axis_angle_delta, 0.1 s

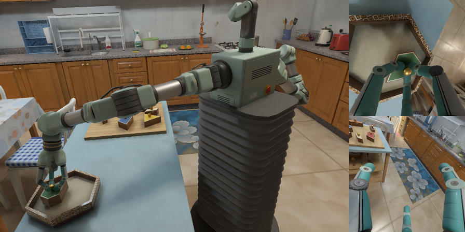R 287 -416 293, 86 31 -40, 30 -95 -9, 142, tips 0 -82 147, 71 41 147, -71 41 147. L 200 855 80, -11 27 -96, -35 89 29, 13, tips 0 14 145, 13 -7 145, -13 -7 145. Base. Camera -600 888 665, 72 -55 -43, -62 -78 -4

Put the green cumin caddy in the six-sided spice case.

right position: 0.0 0.0 0.0; rotation: 0.99 0.16 -0.04 0.1; thumb: 0.0 0.0 0.0; index: 0.0 0.0 0.0
left position: 0.1 0.0 -0.6; gripper: 0.0; thumb: 0.0 -1.1 -0.5; index: -1.5 0.6 -0.8; middle: 1.7 0.9 -1.1
base: 0.0 0.0 0.0
